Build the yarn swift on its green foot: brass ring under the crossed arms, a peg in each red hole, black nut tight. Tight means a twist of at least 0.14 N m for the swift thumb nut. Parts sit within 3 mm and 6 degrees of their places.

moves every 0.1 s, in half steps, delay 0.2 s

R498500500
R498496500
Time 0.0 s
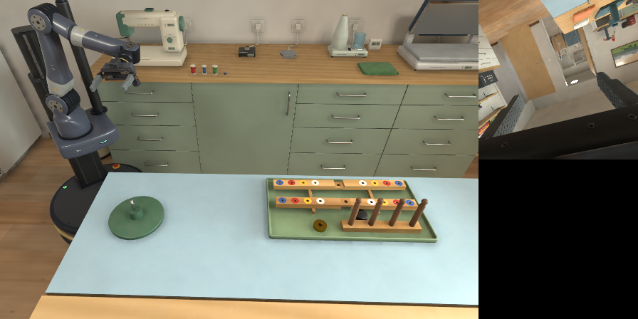C540 R384626495488518402599492486110e313587564

R498486500e500486500
R498472500e500472500
R496460499e500462500
R496452499e498460500
R498448500e496458501
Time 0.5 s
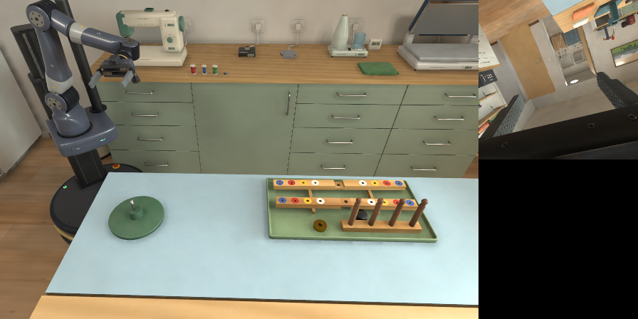C540 R384622495488518402599492486110e313584564

R498454500e498460500
R498458500e500460500
R498460498e500460500
R498464498e502462500
R498462500e500460500
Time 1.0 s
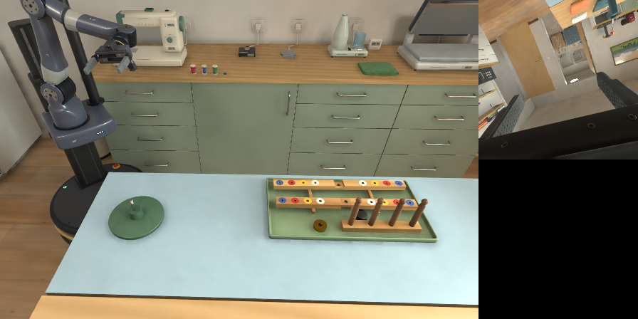C540 R384608495488518402599492486110e312570564

R498460500e500460500
R498458500e500460500
R498458500e500460500
R498460500e500460500
R496462499e500460500
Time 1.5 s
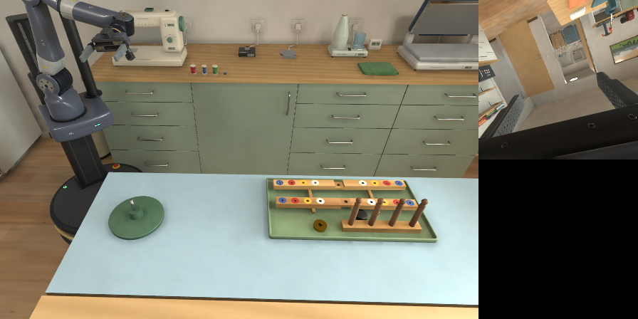C540 R384598495488518402599492486110e312562564

R496464499e502460500
R498472500e504460499
R498486500e504476499
hold
hold
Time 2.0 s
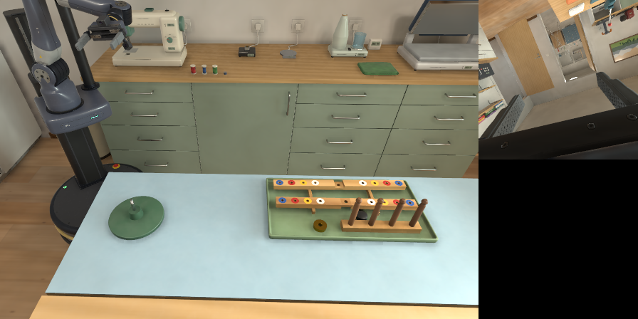C540 R384590495488518402599492486110e313549564

hold
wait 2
B502502500
B507507500
B514515500
B521523500
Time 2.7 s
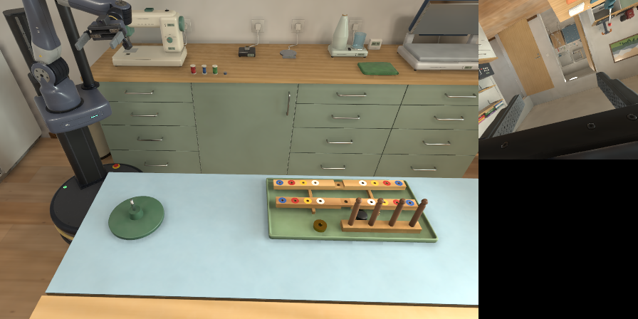C540 R384589495488518402599492486110e313550564

B527529500
B532535500
B537540500
B540543499
B543546499
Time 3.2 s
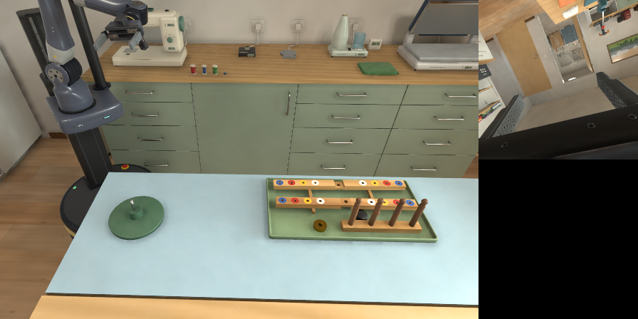C540 R402589493488518402599492486110e331550562

B545549500
B547550500
B546549500
B544548500
B540544500
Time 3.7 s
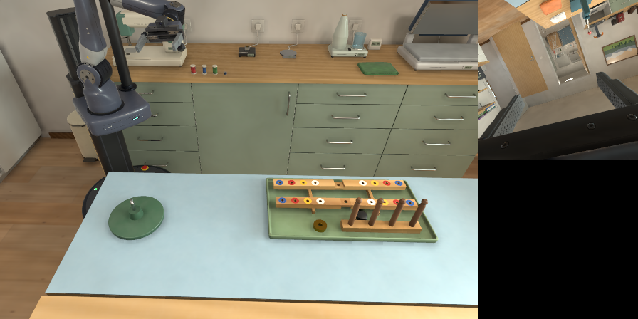C540 R437590490487518402599492486110e366550558

B537540499
B532534499
B527529500
B520522500
B514515500
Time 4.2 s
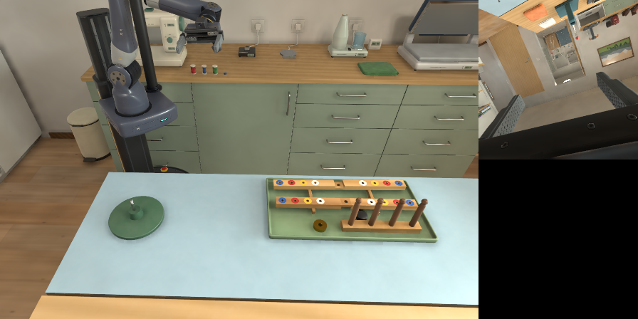C540 R471590486487518402599492486110e401550555

B507508500
B505506497
B510512488
B518524476
R507502497 B526534467
